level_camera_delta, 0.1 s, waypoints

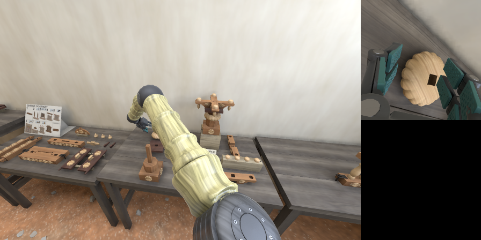R -271 677 1001, 37 77 51, 89 -46 5, 66. Base. Head -58 31. Camera 754, 0 51 86, 100 0 0

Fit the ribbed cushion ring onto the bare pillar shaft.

R502504500500500500500 B500500500 E501500
